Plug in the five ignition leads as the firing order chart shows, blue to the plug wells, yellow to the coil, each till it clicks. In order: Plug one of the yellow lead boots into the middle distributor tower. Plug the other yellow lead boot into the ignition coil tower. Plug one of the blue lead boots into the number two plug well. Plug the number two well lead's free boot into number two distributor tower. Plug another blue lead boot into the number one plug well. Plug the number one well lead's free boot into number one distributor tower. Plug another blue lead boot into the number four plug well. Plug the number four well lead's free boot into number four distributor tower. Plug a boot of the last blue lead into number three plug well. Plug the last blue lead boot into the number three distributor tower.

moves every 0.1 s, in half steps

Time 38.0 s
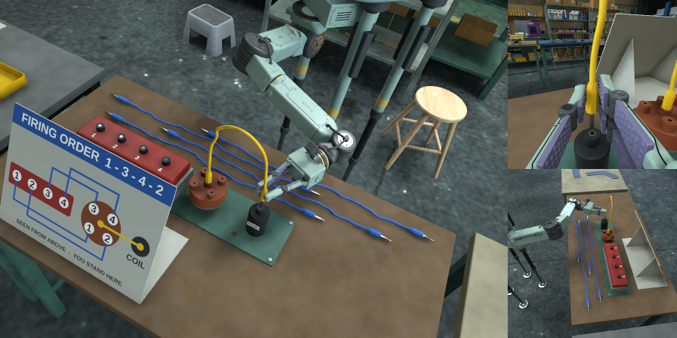C550 R532683386422506438438500578014e521661490

R498520501
R500520500
R500522500
R500530500
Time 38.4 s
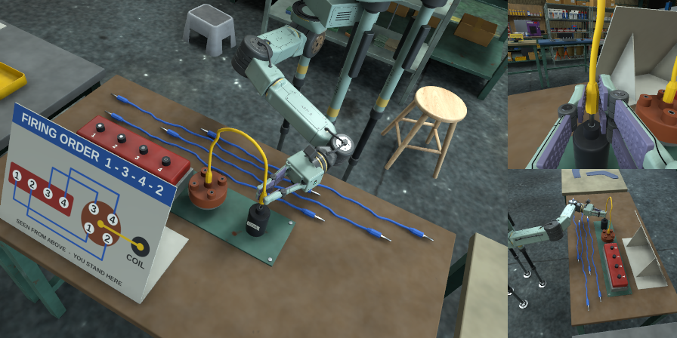C550 R532687386422506438438500578014e521663489

R499534498
R499532498
R499532498
R498536497e502510496
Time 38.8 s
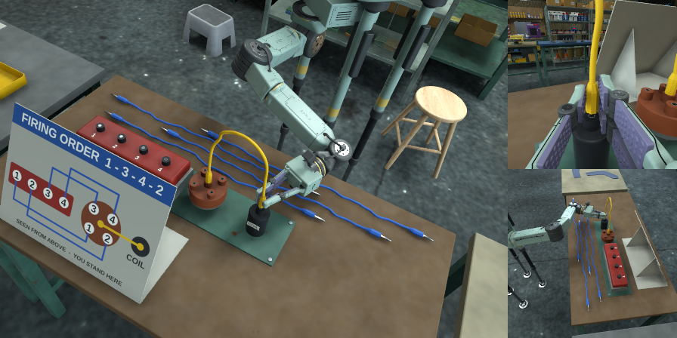C550 R532691386422504438438500578014e521666488

R498540497
R496530498
hold
R496514498
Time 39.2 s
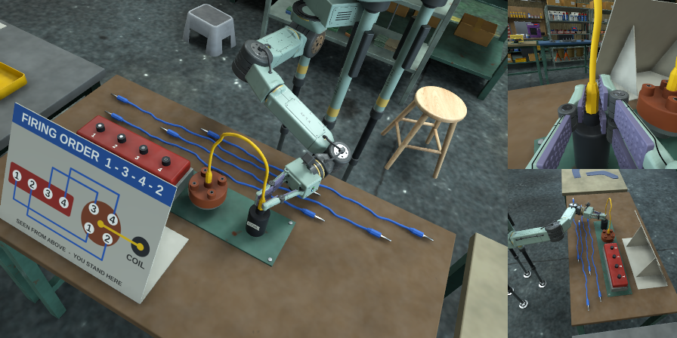C550 R532692386422504438438500578014e521667488

R496502498
R496500498
hold
R497500500
hold
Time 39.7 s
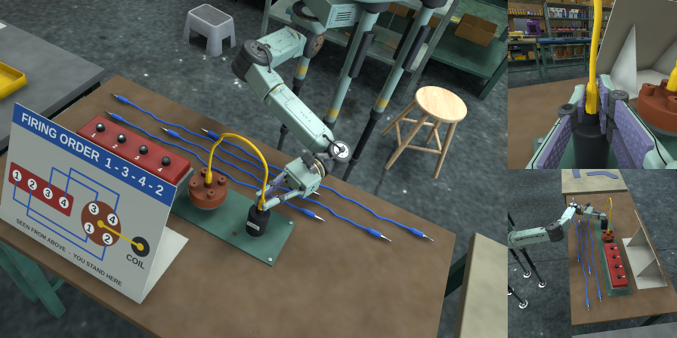C550 R532692386422506438438500578014e521666488

R497500500500500500510
R497500500500500500509
hold
hold
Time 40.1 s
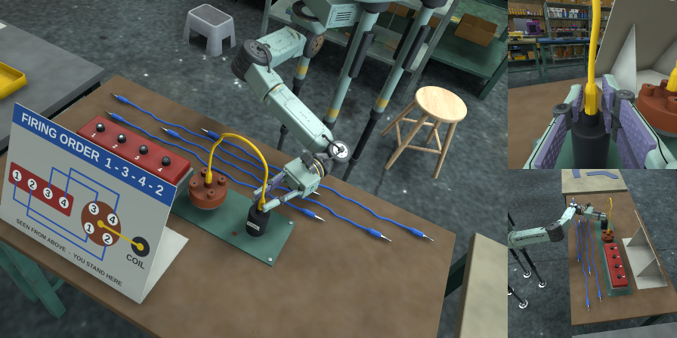C550 R531692386422506438438500578024e521666488

R504498502
R517494510499490498500
R531488520495478496500
R532484531492464496500
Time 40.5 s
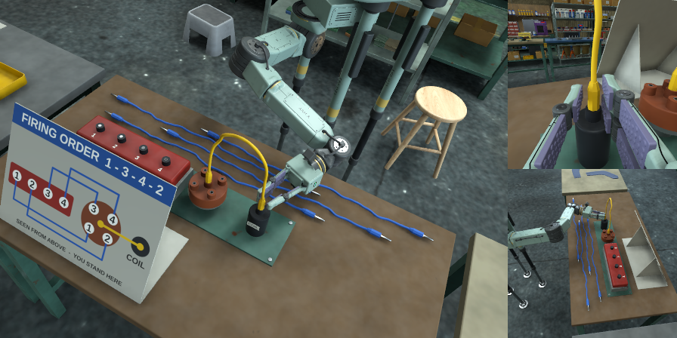C550 R534692387425506434434501575024e518664491

R526484540489456495509
R508488553488450494500e414468600
R491490563488446494500
R468494572488446494500
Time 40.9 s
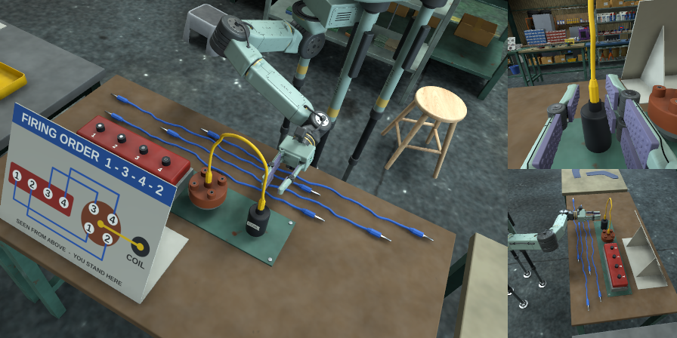C550 R537688398454502411412509546033e502659510

R451496579490446493500
R436496582494448492500
R427496581498450494500
R422498580504454495500
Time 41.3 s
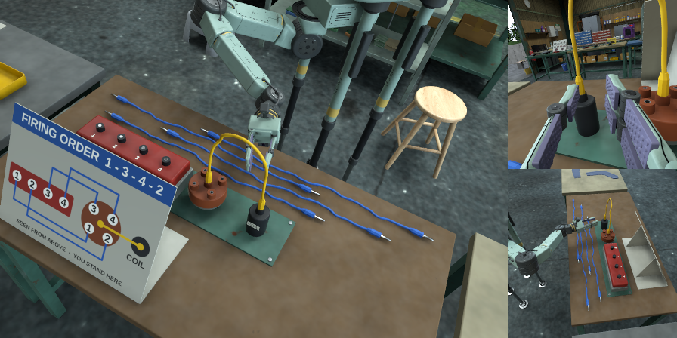C550 R525688414488500401402516512033e485661547

R419500577507458500500
R414504576511462505500
R412506577514466510500
R414506576515468514500
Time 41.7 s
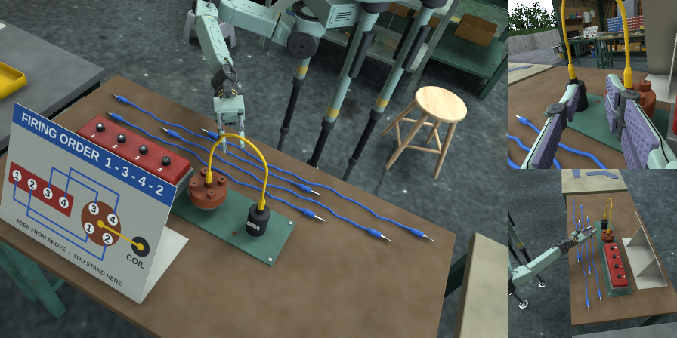C550 R509688430514507401402514487033e484671579

R414506576516468516500
R414508576516468518500
R416508575512470521500
R414510576512472524500
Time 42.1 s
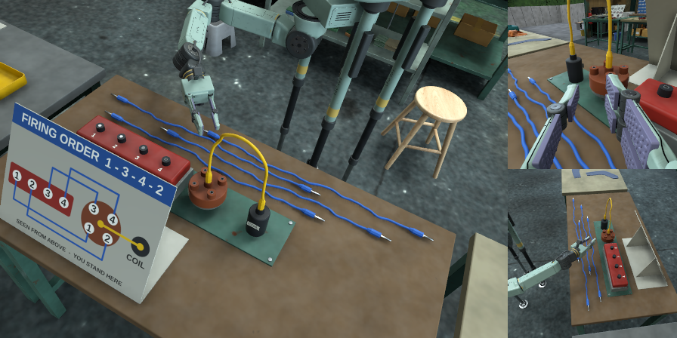C550 R492689446534520408406504466033e486682591

R414512576513474525500
R413516574514474527500e501488502
R413518574516474530500
R414520573519476531500
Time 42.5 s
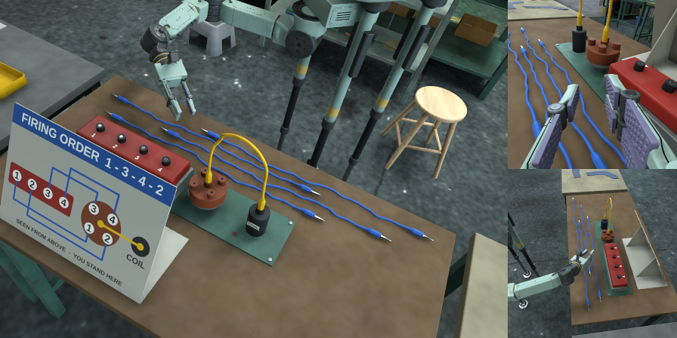C550 R474692461544536418414490449033e486681592

R416522572522478531500
R412524572524480534500
R413524571527482535500
R410524571531484537500
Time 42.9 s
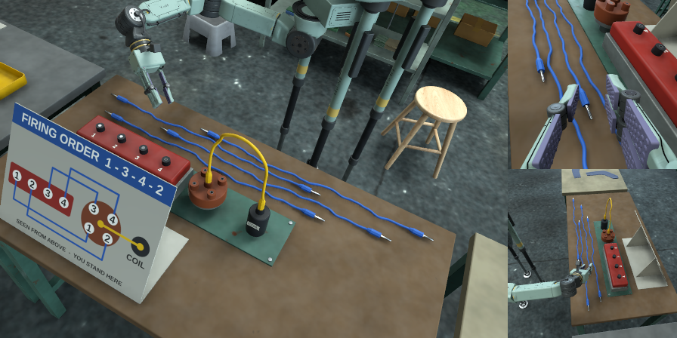C550 R459696474545555430425482437033e485674587

R411526568534486537500e498442460
R413528564537488538500
R417526559538488539500
R425524550541488540500
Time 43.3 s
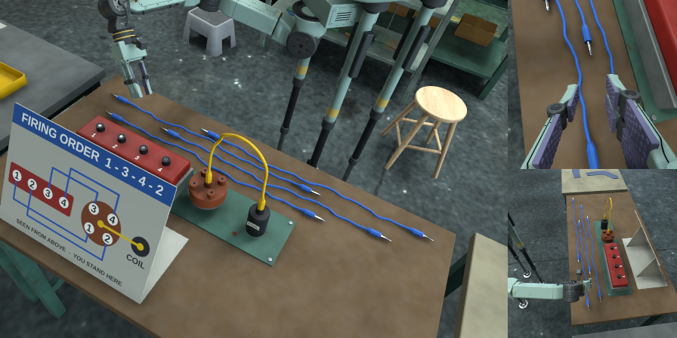C550 R439702489531582452438480424033e485664579

R437520542542490539500
R450516533543492536500
R456512528544494535500
R469508519541494530500
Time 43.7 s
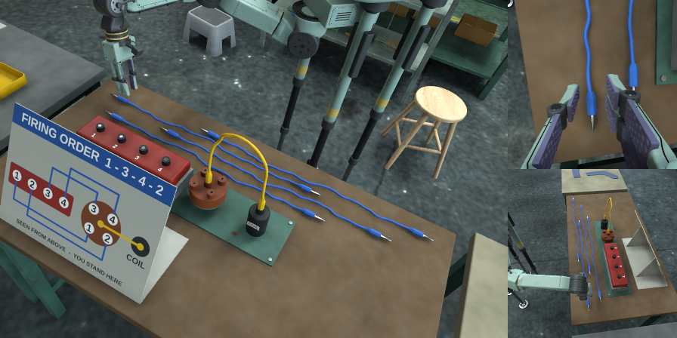C550 R428706496511598481447489416033e486656571

R478506513537494528500
R486504508529496524500e501490477
R491500504522498517500e501496484
hold
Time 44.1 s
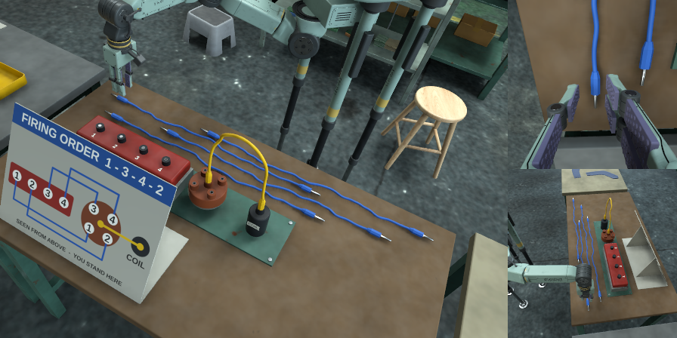C550 R425707498495600501451499413033e487653565

hold
R498500501501500502500
hold
hold
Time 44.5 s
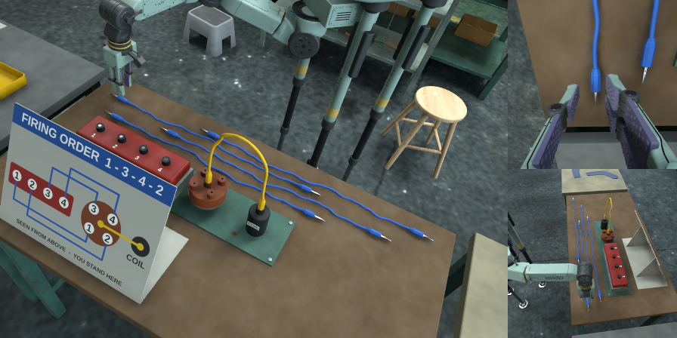C550 R424707498493600504451500413033e487652565

R498520494499498498500
R495538489499494498500
R494548492
R498544497
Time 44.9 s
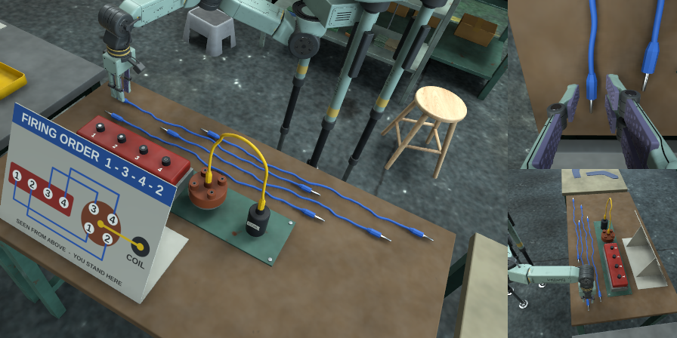C550 R424713497494600503454500411033e486655564

R500534500
R500526500
R500516500
R500508500
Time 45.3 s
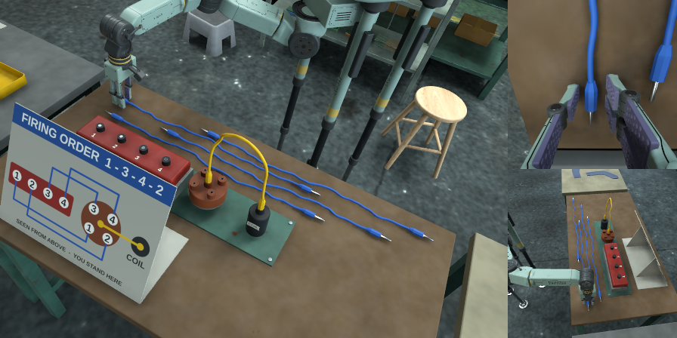C550 R424718497494600503453500411033e485658565

hold
R500502500500500500468
hold
hold
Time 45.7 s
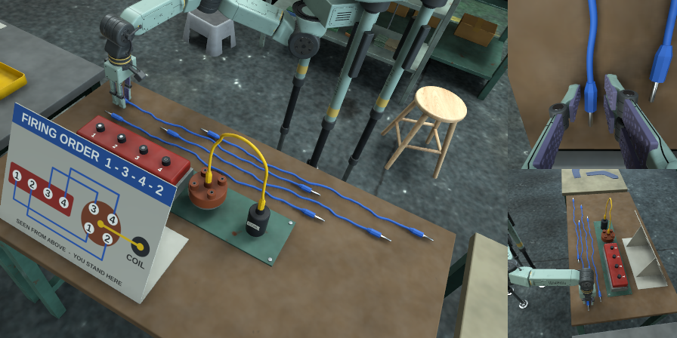C550 R424718497494600503453499411029e485658565

hold
hold
hold
hold
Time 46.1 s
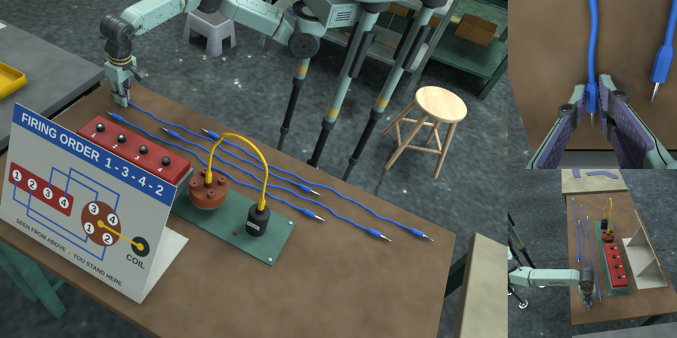C550 R424719497494600503453500411015e485658565

hold
hold
hold
R500482500494498495500
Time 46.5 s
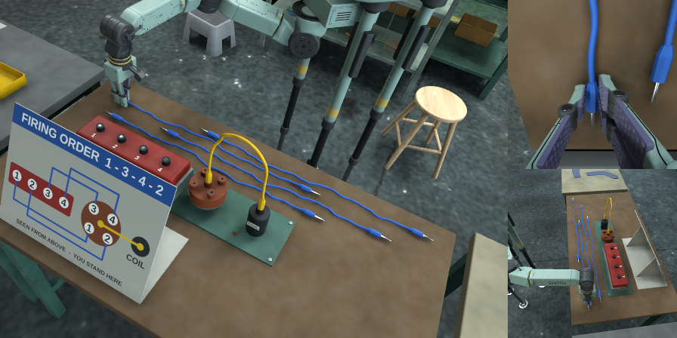C550 R424719497494600503454500411014e485658565

R502460499484498487500
R509442499472496478500
R518438497463496472500
R525442494458498468500
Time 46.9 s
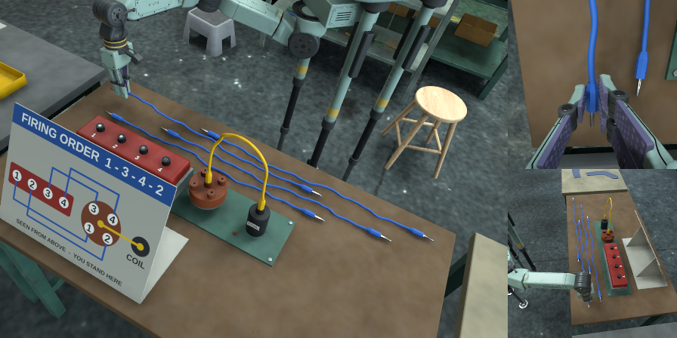C550 R425710497505599489455492411014e485659568

R530444491457500467500
R532446487456502470500
R536446485456506470500
R535446480456508470500
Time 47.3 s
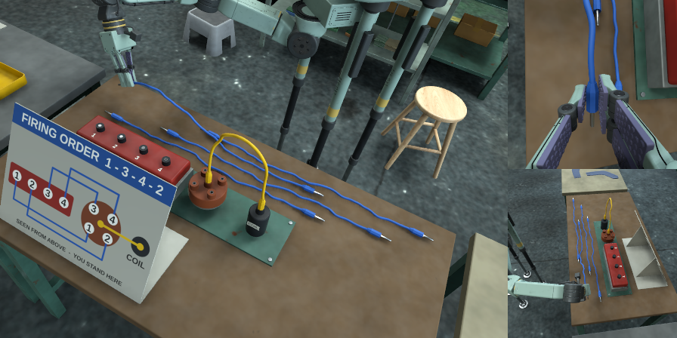C550 R432697494527586456450474418014e485664576

R531446475456510470500
R528448470458512468500
R527446466458516468500e500538534
R526446460461520469500
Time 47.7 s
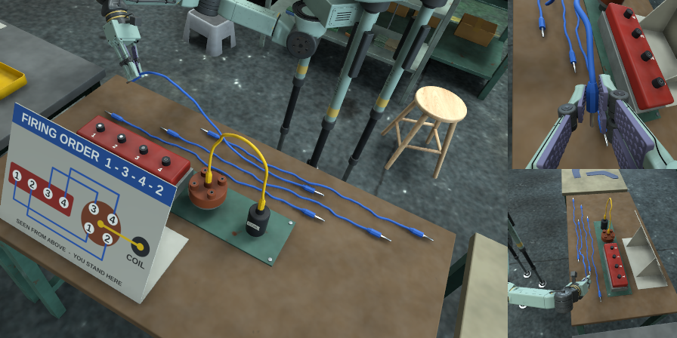C550 R438687489538564434438464430014e485672583

R522446458462522471500
R520448452464526469500
R516450447466530470500
R516454442469534470500
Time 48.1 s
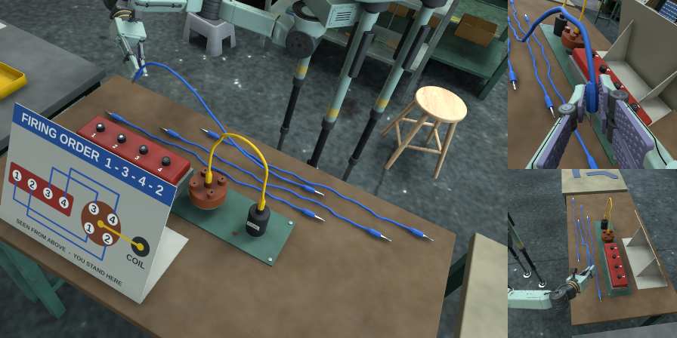C550 R443674478534533412418465455014e486680590

R513462442472536471500
R512470440473538472500
R509478440474540474500e511514529
R506486439477542475500e510500525
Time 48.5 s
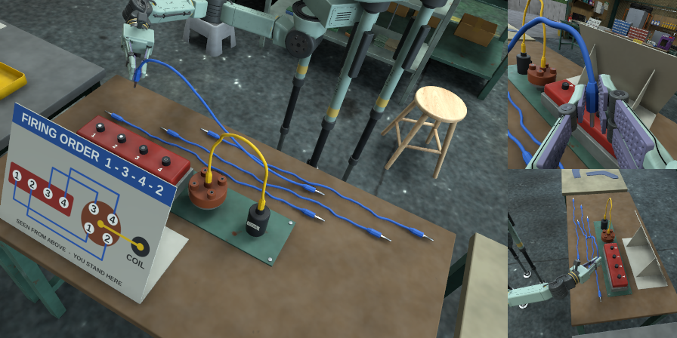C550 R445668467517513402405476480014e488686596

R502492440479542478500
R498502435481546479500
R496512432482548481500
R492526430486548483500
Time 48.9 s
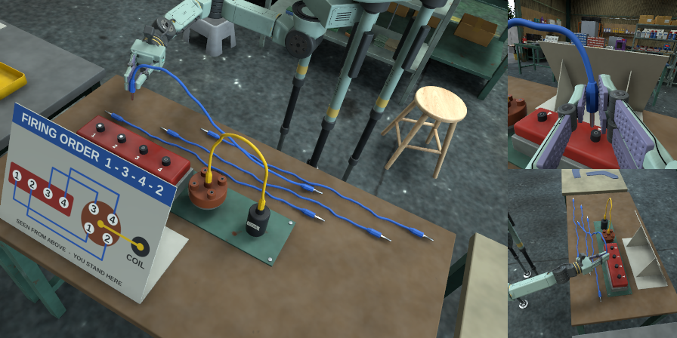C550 R445667454487498401401491513014e488679596

R486540432492548486500
R481550442504546488500
R476552456510542490500e507386407
R480544472514534492500e505432428
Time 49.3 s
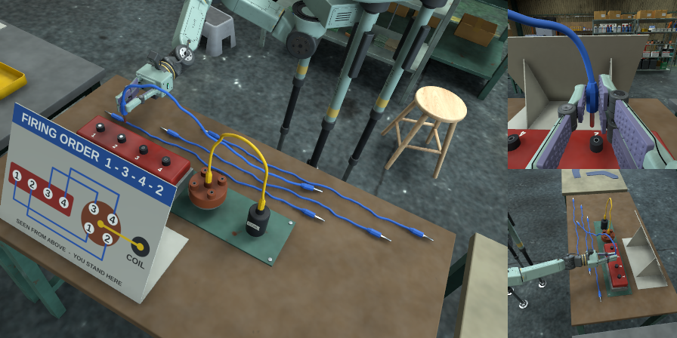C550 R441676440453499412412502547014e488656580

R486536483514524495500e503466449
R491520491510512497500e502482472
Re502490489
R500500500
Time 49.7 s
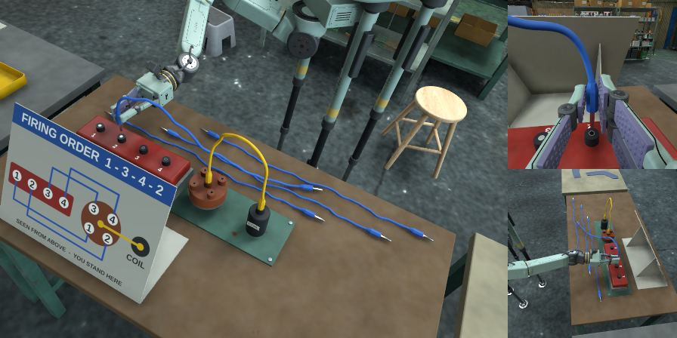C550 R439681438443506418418501557014e488652574

hold
hold
hold
hold
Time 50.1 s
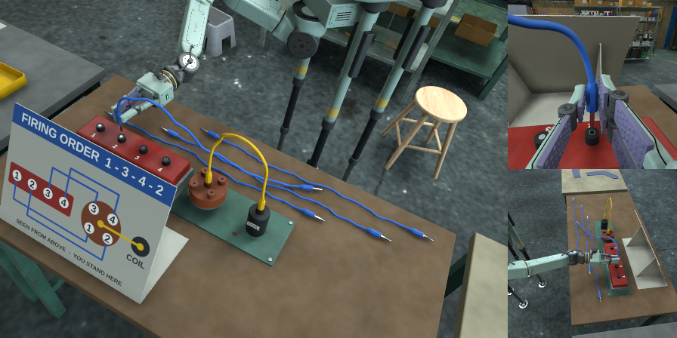C550 R439681438444506418418500557014e488652574

hold
hold
hold
hold
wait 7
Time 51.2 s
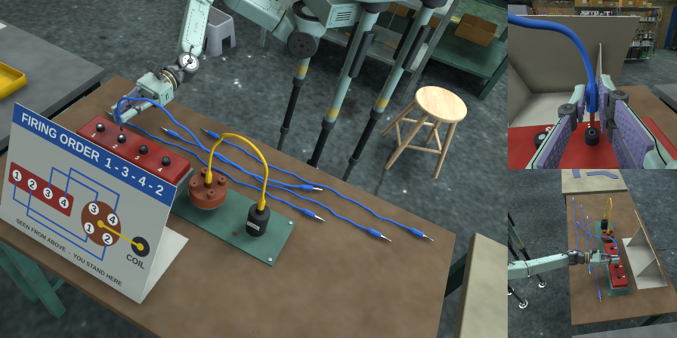C550 R439681438444506418418500557014e488652574

hold
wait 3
R497506495502500499500
R494510492504500499500e496508491
R496512491e493518493
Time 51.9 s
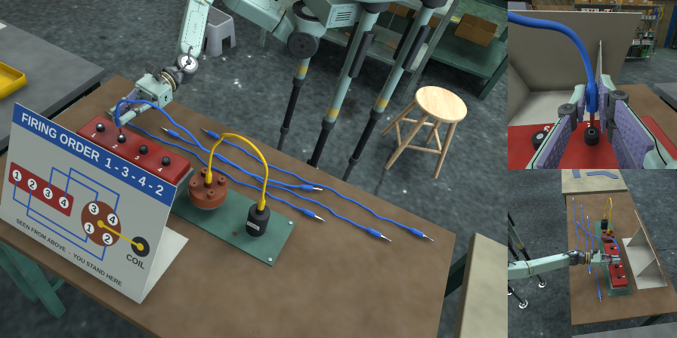C550 R439682437444507418418500557014e488652573

R498512497e492522499
R500512500e493520500
R501514502
R500520500
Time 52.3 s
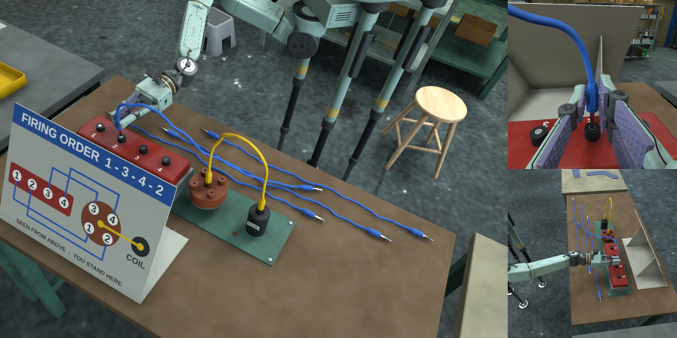C550 R439685437444507418417499556014e486656573

R500524500
R500526500
R499530498
R499532498
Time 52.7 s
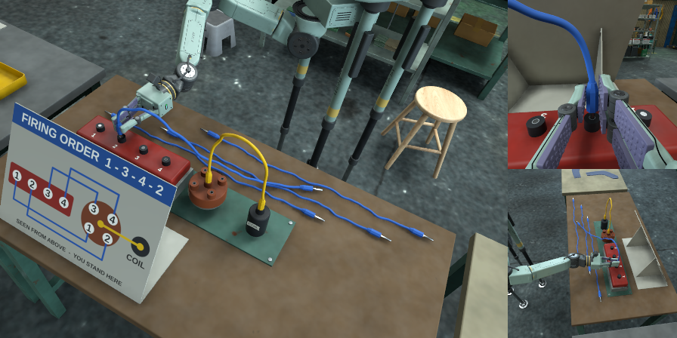C550 R439690437443507418418499557014e485661573

R499534498
R499536498502500499500
R499538498
R499526498
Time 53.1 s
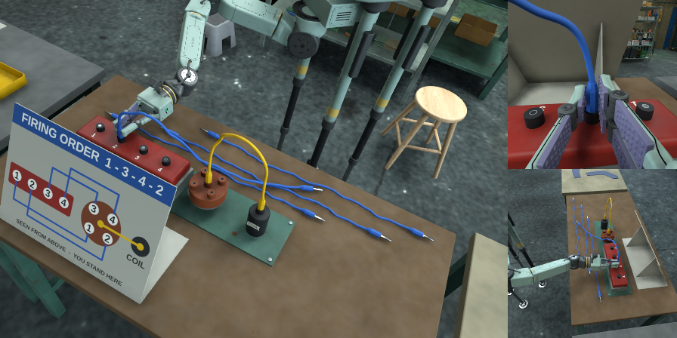C550 R439693437443506418418499557014e484665573

hold
R499512498
R499502498
R499498498
